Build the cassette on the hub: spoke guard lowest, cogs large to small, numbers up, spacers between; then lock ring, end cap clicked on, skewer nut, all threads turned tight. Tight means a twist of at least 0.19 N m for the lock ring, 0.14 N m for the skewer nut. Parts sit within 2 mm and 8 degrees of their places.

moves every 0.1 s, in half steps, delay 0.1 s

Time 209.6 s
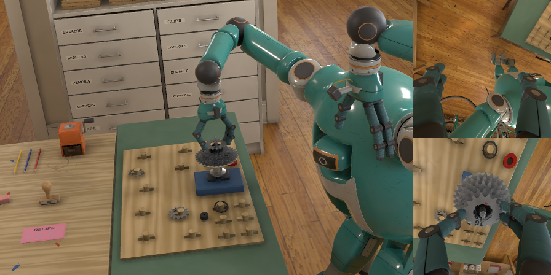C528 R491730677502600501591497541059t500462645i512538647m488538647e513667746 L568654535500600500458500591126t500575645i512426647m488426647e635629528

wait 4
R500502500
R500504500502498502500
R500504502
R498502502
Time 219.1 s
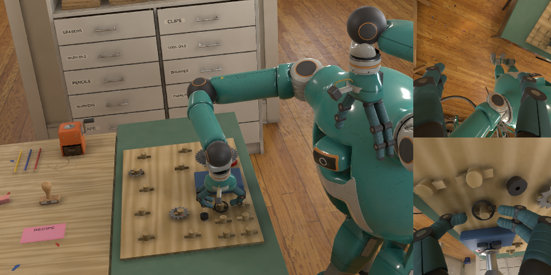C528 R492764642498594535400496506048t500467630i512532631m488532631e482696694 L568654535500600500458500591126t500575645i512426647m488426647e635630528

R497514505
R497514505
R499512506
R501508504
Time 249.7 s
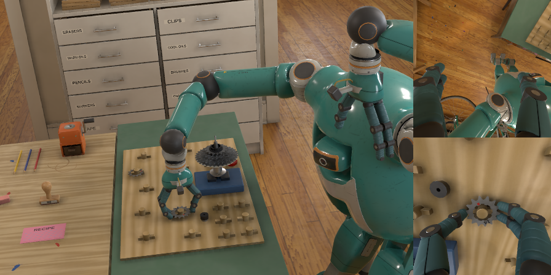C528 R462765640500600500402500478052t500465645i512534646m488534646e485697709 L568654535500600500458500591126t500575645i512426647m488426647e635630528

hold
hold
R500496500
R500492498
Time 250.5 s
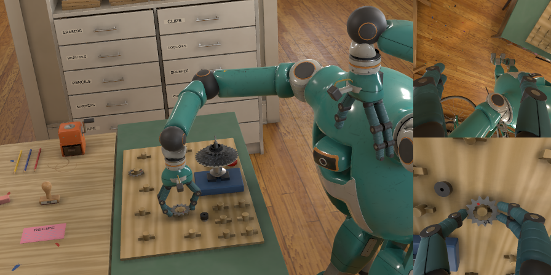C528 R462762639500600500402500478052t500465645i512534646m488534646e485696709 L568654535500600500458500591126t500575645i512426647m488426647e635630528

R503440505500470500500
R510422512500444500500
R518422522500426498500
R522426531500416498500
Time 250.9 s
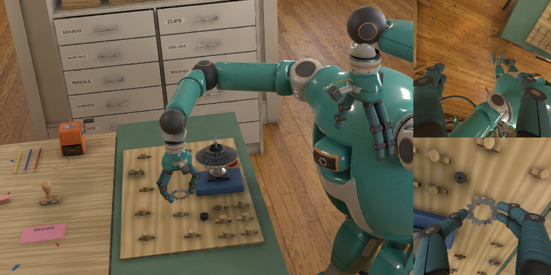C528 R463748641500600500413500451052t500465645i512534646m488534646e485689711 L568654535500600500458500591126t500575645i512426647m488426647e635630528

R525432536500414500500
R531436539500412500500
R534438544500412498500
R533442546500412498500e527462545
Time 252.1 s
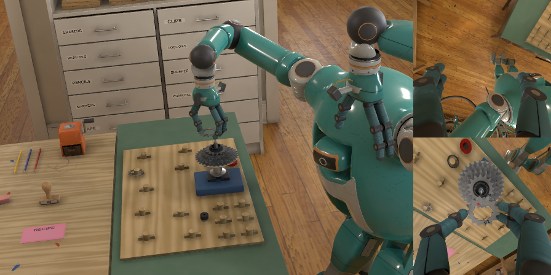C528 R488717673500600500582500442052t500465645i512534646m488534646e508667742 L568654535500600500458500591126t500575645i512426647m488426647e635630528

R516560522502448500500
R505558507500474500500
R500542500500490500500
R500522500
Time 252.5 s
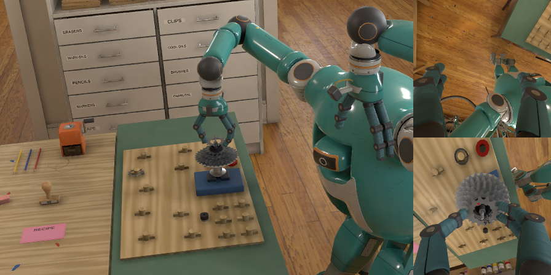C528 R491729677500600500596500473052t500465645i512534646m488534646e515666747 L568654535500600500458500591126t500575645i512426647m488426647e635630528

R500508500
R500502500500500500500
hold
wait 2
R500502502498500502500
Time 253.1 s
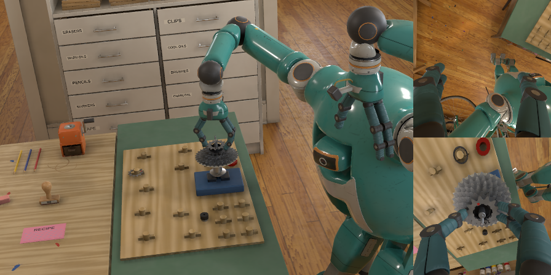C528 R491731677500600500596500473052t500465645i512534646m488534646e514667747 L568654535500600500458500591126t500575645i512426647m488426647e635630528

hold
R500502500500502502500
R500504500
hold
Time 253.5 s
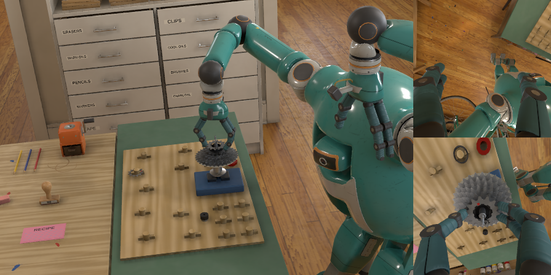C528 R491731677499600499596501473052t500465645i512534646m488534646e515666748 L568654535500600500458500591126t500575645i512426647m488426647e635630528

R500500500
hold
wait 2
R500500500498500500500
R502500498
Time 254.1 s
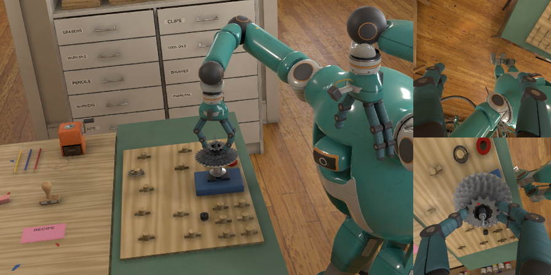C528 R491732677499600499596501473052t500465645i512534646m488534646e515666748 L568654535500600500458500591126t500575645i512426647m488426647e635630528

R502500500498498498500
R498502502
R496502501
R496500497
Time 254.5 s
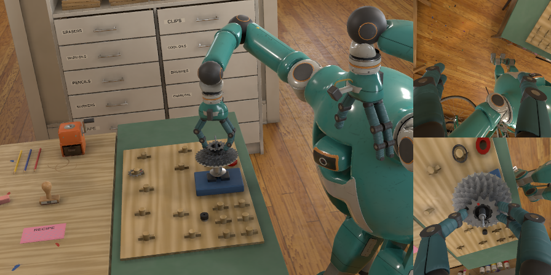C528 R491732677500600498596500473052t500465645i512534646m488534646e516666748 L568654535500600500458500591126t500575645i512426647m488426647e635630528

R501500496
hold
R502500500
R502500502
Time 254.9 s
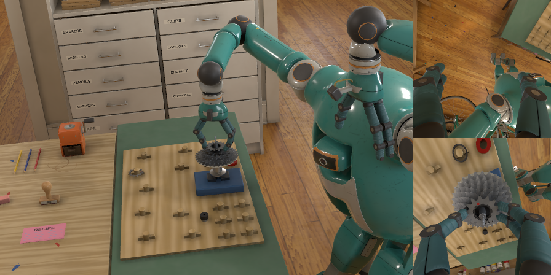C528 R491732677500600498596500473052t500465645i512534646m488534646e515666748 L568654535500600500458500591126t500575645i512426647m488426647e635630528

hold
R498500500
hold
R500500500
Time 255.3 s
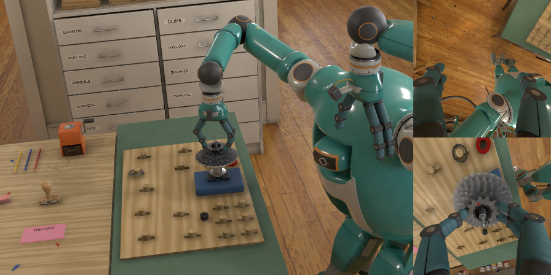C528 R491732677500600498596500473051t500465645i512534646m488534646e516666748 L568654535500600500458500591126t500575645i512426647m488426647e635630528

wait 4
R500502500
hold
Rt500506499i500497500m500497500
Rt500502500i500499500m500499500
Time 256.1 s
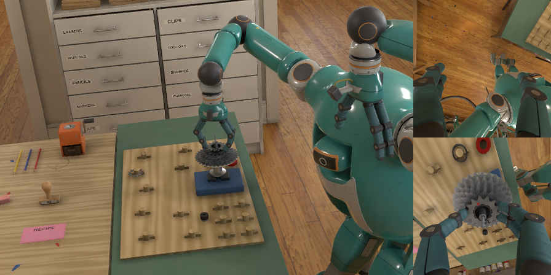C528 R491732677500600498596500473051t500465645i512534646m488534646e516666748 L568654535500600500458500591126t500575645i512426647m488426647e635630528

Rt500499500i500501500m500501500
Rt500498500i500502500m500502500
Rt500497500i500503500m500503500
Rt500497500i500503500
Ri500502500
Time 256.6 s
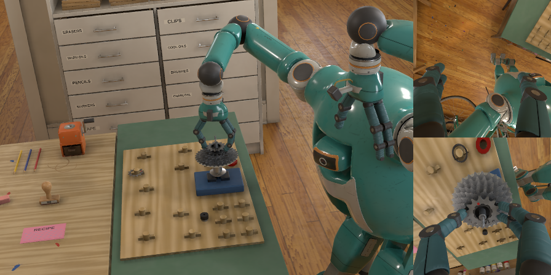C528 R491732677500600498596500473056t500463645i512536647m488536647e516666748 L568654535500600500458500591126t500575645i512426647m488426647e635630528

hold
Rm500501500
R500498500
R500496500
hold
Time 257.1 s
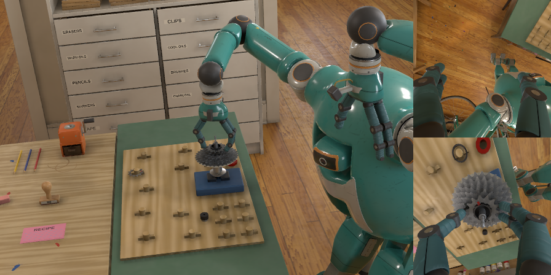C528 R491732677500600498596500473060t500461645i512538647m488538646e516666748 L568654535500600500458500591126t500575645i512426647m488426647e635630528

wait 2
Rt500498501i500502501m500502501
Rt500489502i500511502m500511502
Rt500478503i500523502m500522502
Rt500469500i500531500m500531500
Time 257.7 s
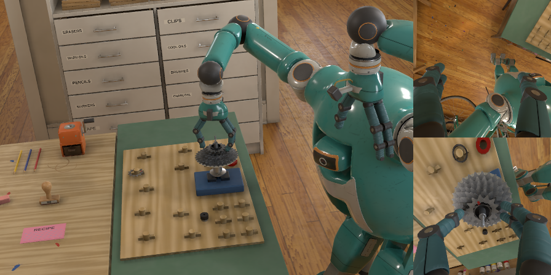C528 R491732677500600498596500473072t500455647i512544648m488544648e516666748 L568654535500600500458500591126t500575645i512426647m488426647e635630528

Ri500522499m500522499
Ri500515497m500516497
Rt500492498m500507498
Rt500496499
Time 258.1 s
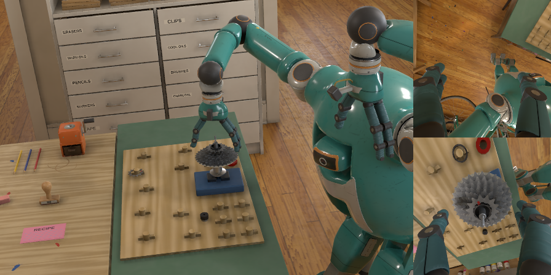C528 R491732677500600498596500473126t500428647i512571647m488571647e516666748 L568654535500600500458500591126t500575645i512426647m488426647e635630528

Rt500498499
R500492500500502500500i500501500
R500478500
R500464502500518500500t500509500i500491500m500492500
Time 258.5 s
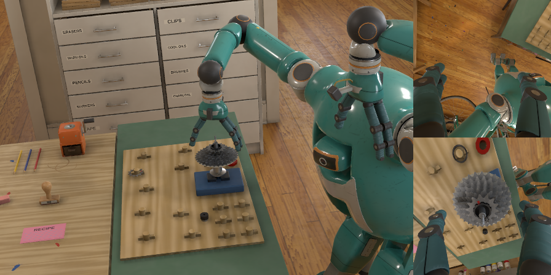C528 R491730677500600498596500473126t500425646i512574646m488574647e516666748 L568654535500600500458500591126t500575645i512426647m488426647e635630528

R498452508500544500500t500512500i500488500m500488500
R496452520500564500500t500511500i500489500m500489500
R495462532500572500500t500509499i500489499m500489499
R493476542502576498500t500507500i500489500m500489500
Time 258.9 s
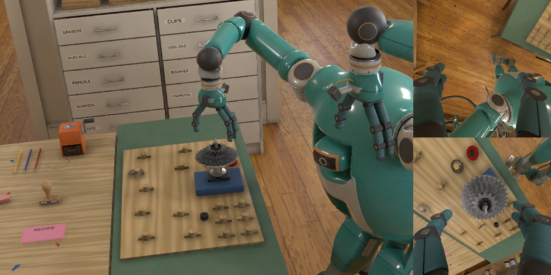C528 R490721680499600498580500440108t500437646i512562647m488562647e519663749 L568654535500600500458500591126t500575645i512426647m488426647e635630528

R490486547500578498500t500506500i500488500m500489500
R490494549500578500500t500506500i500488500m500488500e544482515
R492500549502576500500t500507500i500488496m500488497
R492506547500576500500t500507499i500488491m500488492
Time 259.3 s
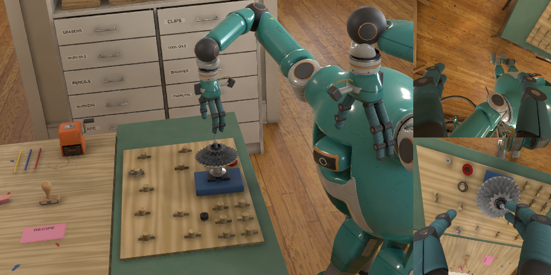C528 R488718690498600500532500405086t500445646i512547646m488548647e529658753 L568654535500600500458500591126t500575645i512426647m488426647e635630528

R492512547500578498500t500508500i500487485m500487486
R491518545500578498500t500509497i500490488m500490487
R491526541500576500500t500509493i500496493m500497493
R493534533502576500500t500509490i500499497m500498496
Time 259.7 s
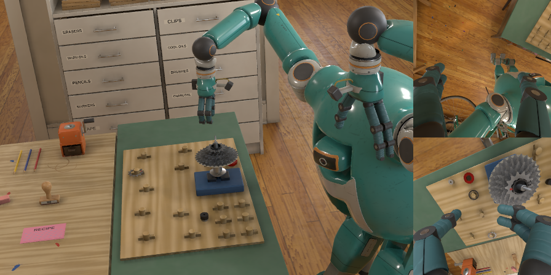C528 R487721701499600500473500404060t500455644i512532632m488532633e537654754 L568654535500600500458500591126t500575645i512426647m488426647e635630528

R496540528502576500500t500511487i500500499
R496544520500578500500t500508495i500499499m500499499
R497546514500578500500t500502502i500497499m500497499e494504499
R498548510500578500500t500498502i500499500m500500501e490508500
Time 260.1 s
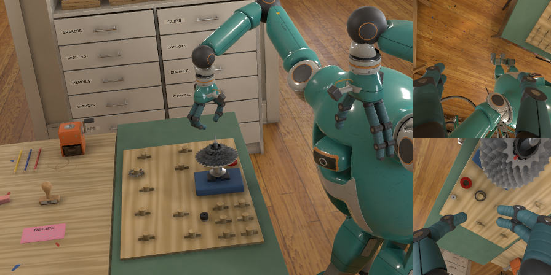C528 R486730706500600501424501435047t500467633i512531630m488531631e538651753 L568654535500600500458500591126t500575645i512426647m488426647e635630528

R498548508500576500500t500501496m500500501
R500550508500576500500t500502497i500499500m500499500
R501550506500578500500t500501497i500501501m500500499
R501548504500578500500t500501498
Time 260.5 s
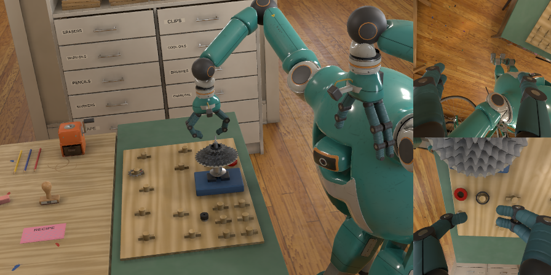C528 R485741708501600501401501489046t500467632i512530630m488530631e535653753 L568654535500600500458500591126t500575645i512426647m488426647e635630528

R499548504498578502500i500501500m500501500
R499550504500578502500
R500552502500578500500t500500499
R500552500500564500500
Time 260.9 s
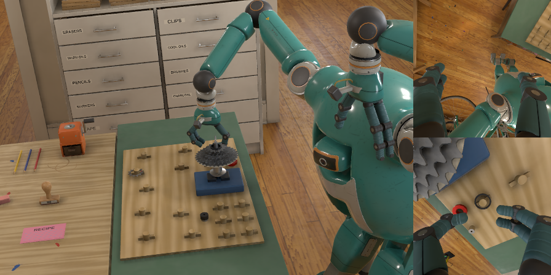C528 R485752709501600500412501547046t500468630i512531631m488531630e531655752 L568654535500600500458500591126t500575645i512426647m488426647e635630528

R502548502500542500500
R502536500500522500500
R500524500
R500512500
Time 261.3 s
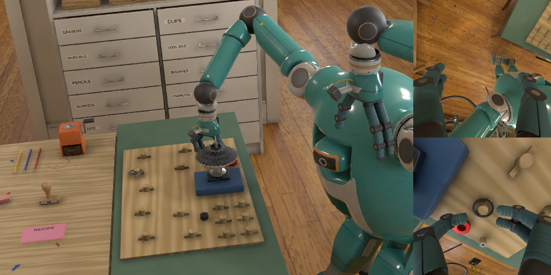C528 R485762709501600500428501570046t500468630i512531630m488531631e527659752 L568654535500600500458500591126t500575645i512426647m488426647e635630528

R500504500500500502500
hold
R500500500500500500500
hold
hold
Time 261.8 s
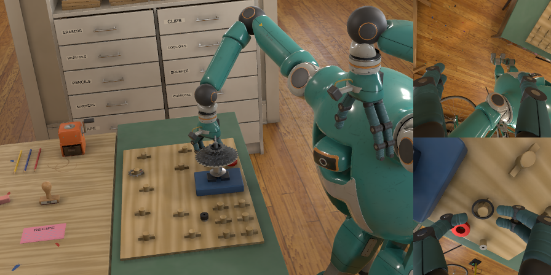C528 R485763709501600500428501570046t500468630i512531630m488531631e526660752 L568654535500600500458500591126t500575645i512426647m488426647e635630528

R500502500
R500506500
R500512500
R500514500
R500514500
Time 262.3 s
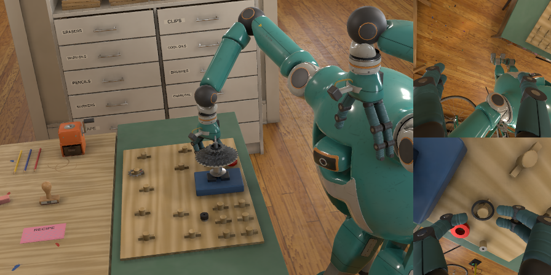C528 R485764709501600500428501570046t500468630i512531630m488531631e525661752 L568654535500600500458500591126t500575645i512426647m488426647e635630528

R500510502
R500508502
R500506500
hold
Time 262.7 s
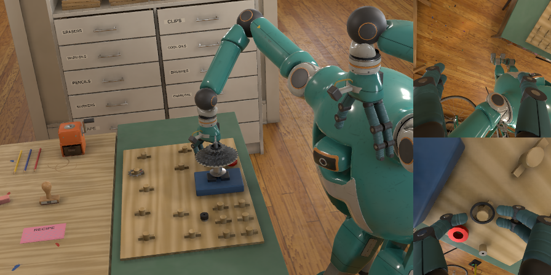C528 R485766709501600500428501570046t500468630i512531630m488531631e524662752 L568654535500600500458500591126t500575645i512426647m488426647e635630528

hold
Rt500503500i500496500m500496500
Rt500510500i500488500m500488500
Rt500512500i500488500m500488500
Rt500503499i500500499m500500499
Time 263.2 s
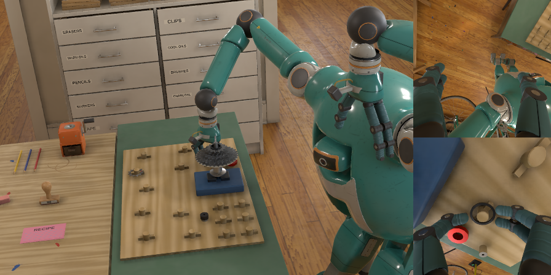C528 R485767709501600500428501570039t500471630i512527631m488527631e524663752 L568654535500600500458500591126t500575645i512426647m488426647e635630528

Rt500504497i500500498m500500498
Rt500505497i500498498m500498498
Ri500497499
Ri500496499m500495499
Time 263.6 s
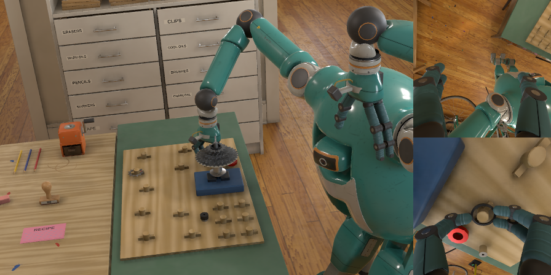C528 R485767709501600500428501570034t500475629i512525630m488526630e524663752 L568654535500600500458500591126t500575645i512426647m488426647e635630528

R500496500t500505498
Ri500495498
R498496500
R500496500
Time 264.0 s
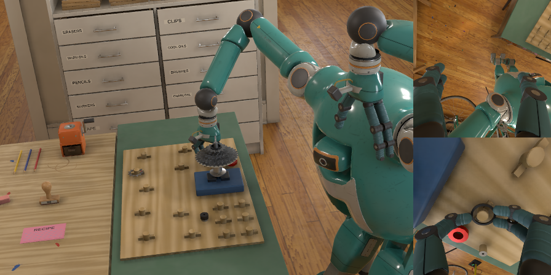C528 R485766709500600500428501570033t500475629i512525630m488525631e524662752 L568654535500600500458500591126t500575645i512426647m488426647e635630528

R500498500
hold
hold
hold
R500484500
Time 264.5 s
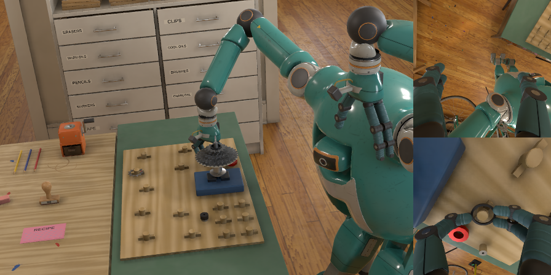C528 R485766709500600500428501570033t500475629i512525630m488525631e525662752 L568654535500600500458500591126t500575645i512426647m488426647e635630528

R500462500
R500430500
R500404498e544460505
R499386496e550462506
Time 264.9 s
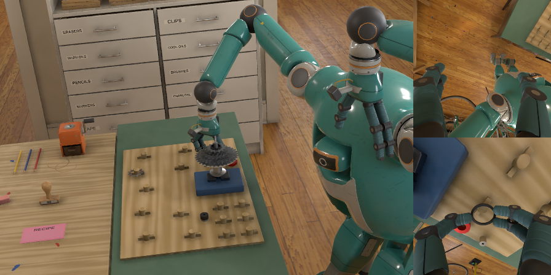C528 R485757709500600500428500570033t500475629i512525630m488525631e529657752 L568654535500600500458500591126t500575645i512426647m488426647e635630528

R499378494e548468504
R503382486
R504388472
R509412449
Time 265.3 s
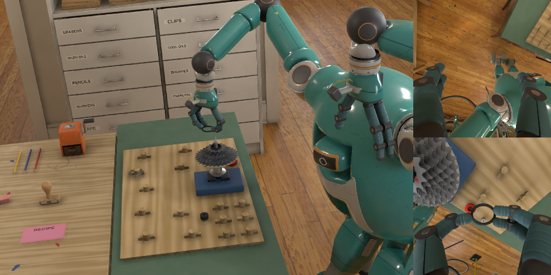C528 R485731707500600500428500569033t500475629i512525630m488525631e539650753 L568654535500600500458500591126t500575645i512426647m488426647e635630528

R514442423498498498500
R519472398
R521498388
R517528408
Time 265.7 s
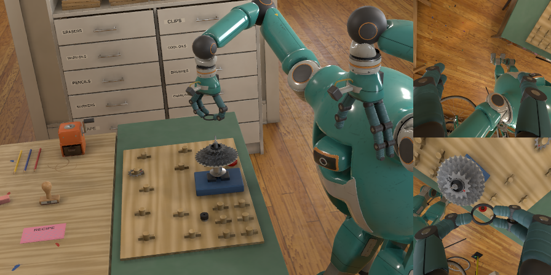C528 R489717691500600499427501569033t500475629i512525630m488525631e531655752 L568654535500600500458500591126t500575645i512426647m488426647e635630528

R511548439
R507558469
R504556491
R502540500
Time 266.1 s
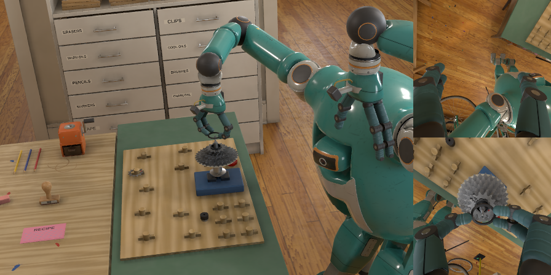C528 R491726677501600500427501569033t500475629i512525630m488525631e514667747 L568654535500600500458500591126t500575645i512426647m488426647e635630528

R500522500
R500510500
hold
hold
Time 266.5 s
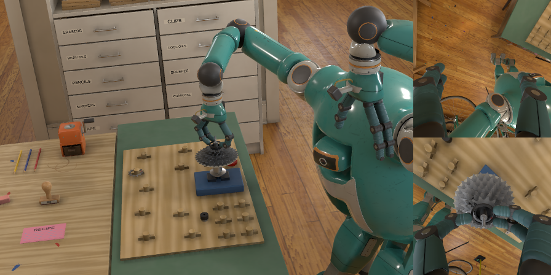C528 R491732677501600499427501569033t500475629i512525630m488525631e514669747 L568654535500600500458500591126t500575645i512426647m488426647e635630528

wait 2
R498502502
R498506502
hold
R501502496
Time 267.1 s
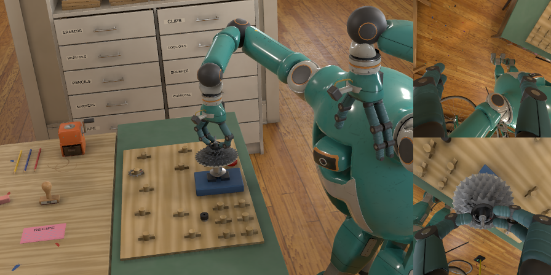C528 R491733677501600499427501569033t500475629i512525630m488525631e514669748 L568654535500600500458500591126t500575645i512426647m488426647e635630528

R503500496
R502500500
Ri500496499m500495497
R499500504
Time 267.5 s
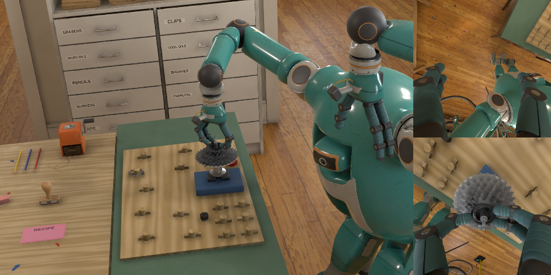C528 R491733677501600499427501569033t500475629i512525630m488525631e514669747 L568654535500600500458500591126t500575645i512426647m488426647e635630528

R498502502
R496502497
R501500496
R502500498
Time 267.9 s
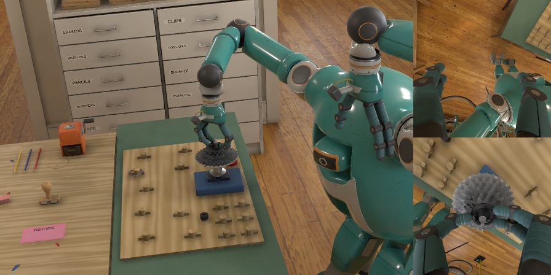C528 R491733677501600499427501569034t500475629i512525630m488525630e514669747 L568654535500600500458500591126t500575645i512426647m488426647e635630528

R504500503
R501502504
R498502502
hold
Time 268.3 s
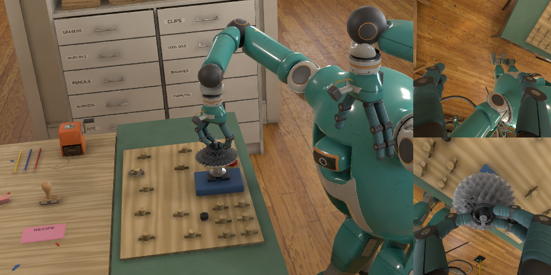C528 R491734677501600499427501569034t500475629i512525630m488525630e514669748 L568654535500600500458500591126t500575645i512426647m488426647e635630528

R498502498
Rt500504499i500497500m500496499
Rt500501500i500499500m500499500
Rt500499500i500501500m500501500
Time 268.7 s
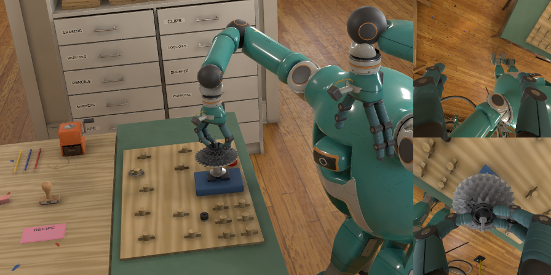C528 R491734677501600499427501569033t500475629i512525631m488525630e514669747 L568654535500600500458500591126t500575645i512426647m488426647e635630528

Rt500498500i500503500m500503500
Rt500496500i500504500m500504500
R502500500t500494500i500505500m500505500
hold
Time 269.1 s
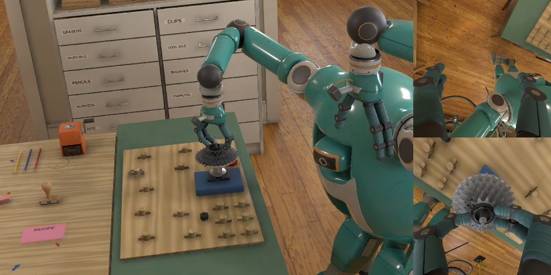C528 R491734677501600499427501569037t500473630i512527631m488527630e514669747 L568654535500600500458500591126t500575645i512426647m488426647e635630528

hold
hold
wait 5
R500498500
hold
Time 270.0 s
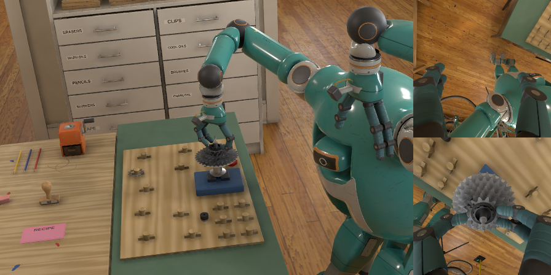C528 R491734677501600499427501569046t500468630i512531631m488531630e514669747 L568654535500600500458500591126t500575645i512426647m488426647e635630528

hold
hold
R500484500t500498502i500503502m500503503
R498464500
R491444502500504500500m500502502
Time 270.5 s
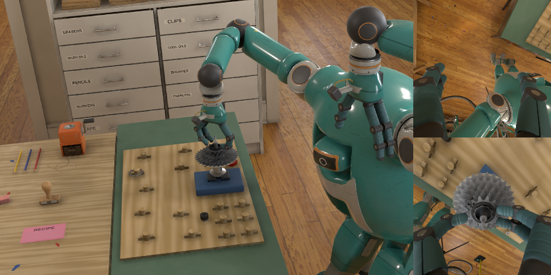C528 R491732677501600499427501569047t500467630i512531631m488531631e514669748 L568654535500600500458500591126t500575645i512426647m488426647e635630528

R480434508500510500500
R447446518500514500500
R417470527500518500500
R396502535502520498500
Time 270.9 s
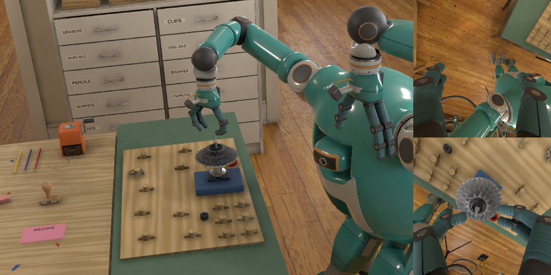C528 R485720679500600499432501573051t500466631i512533633m488534633e515667747 L568654535500600500458500591126t500575645i512426647m488426647e635630528

R390526538502522500500
R390546536502524500500e469530481
R395560535502522500500e468534479
R399568534502522502500e468546477
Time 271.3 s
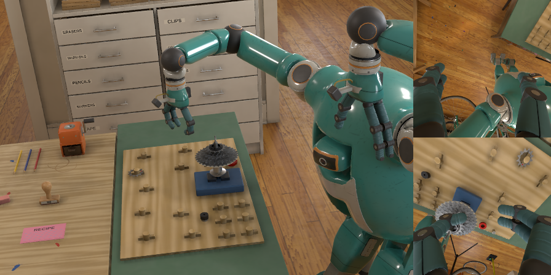C528 R462724687502600499446502584051t500466631i512533633m488534633e508673744 L568654535500600500458500591126t500575645i512426647m488426647e635630528

R403576535502522502500
R405580533502522502500
R408584530502522502500
R414586529502522502500
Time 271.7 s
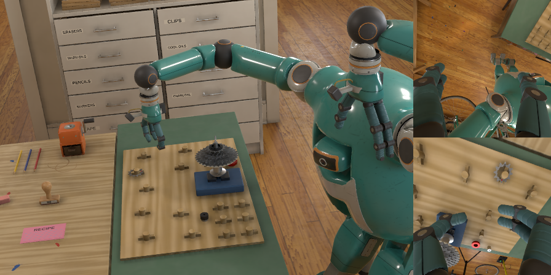C528 R440739694502600499460502592051t500466631i512533633m488534633e500684737 L568654535500600500458500591126t500575645i512426647m488426647e635630528

R423586527502520502500
R445574517501514504500
R469558510
R487538505502502502500
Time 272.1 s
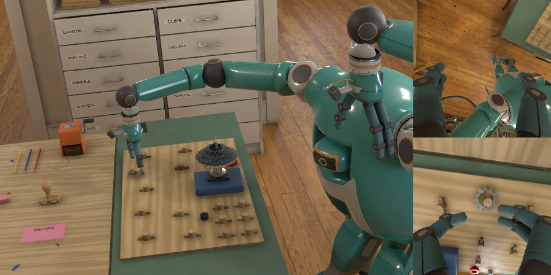C528 R424757700501600498474502597051t500466631i512533633m488534633e493695726 L568654535500600500458500591126t500575645i512426647m488426647e635630528

R496524501
hold
R500504498
hold
